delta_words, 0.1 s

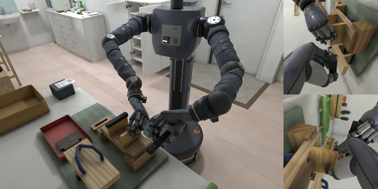R -68 525 521, -50 54 -68, 77 -9 -64, 10, tips 14 33 125, 19 58 125, 4 58 126, -11 44 113, -28 75 109. L 37 470 422, -58 60 -55, 68 0 -73, 16, tips 15 -31 125, 21 -62 125, 4 -62 125, -12 -74 122, -28 -75 109. Base. Camera 661, -3 55 83, 100 5 0

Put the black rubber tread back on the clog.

R left 1 down 8 away 1 tipaway 1 close 10t502502499i500495499m501495498r501502503l500499500 L left 1 down 1 near 1 tipaway 0 close 15t500496499i500503499m500502499r500500500l500500500 B500500500
